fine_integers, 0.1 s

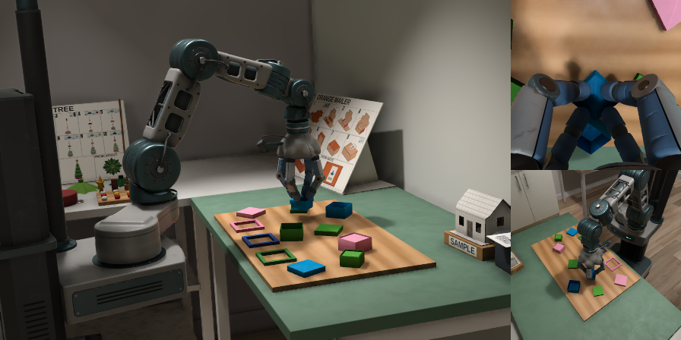R 564 118 85, 0 0 -100, 85 52 0, 26, tips 0 -22 158, 21 0 158, 0 23 158, -24 0 158. Base. Camera -341 -1416 535, 44 87 -21, 89 -46 -6
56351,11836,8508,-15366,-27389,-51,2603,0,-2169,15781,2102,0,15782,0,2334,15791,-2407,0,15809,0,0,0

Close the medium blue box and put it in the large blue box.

59635,10663,9374,-15233,-27462,-50,1133,0,-1780,15627,1545,0,15537,0,1762,15495,-1685,0,15513,6,-1,-2
